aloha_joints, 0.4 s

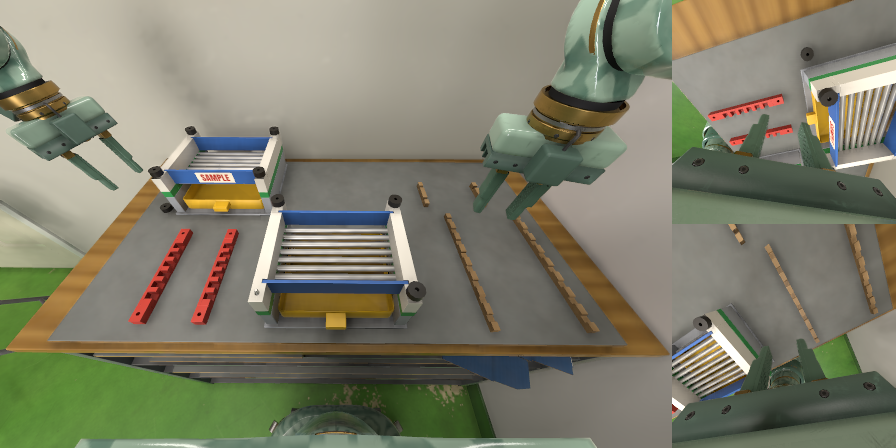R joints 129 57 -98 122 150 -117 122, 415 -239 218, 0 0 -100, -31 -95 0, 36. L joints 127 63 -111 80 149 -111 114, 532 411 186, -1 -22 -98, 88 -47 9, 42. Torso joints 247. Base. Head 0 50. Camera 183 0 456, 64 0 -77, 0 -100 0
[2.213, 1.095, -1.931, 1.401, 2.597, -1.930, 1.981, 0.38, 2.258, 0.989, -1.712, 2.125, 2.611, -2.037, 2.129, 0.32, 0.247, 0.000, 0.000, 0.000, -0.001, 0.874]

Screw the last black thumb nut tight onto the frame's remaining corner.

[1.991, 0.875, -1.858, 0.807, 2.693, -1.956, 2.074, 0.38, 2.254, 0.989, -1.712, 2.125, 2.608, -2.035, 2.128, 0.32, 0.248, 0.000, 0.000, -0.001, -0.002, 0.874]
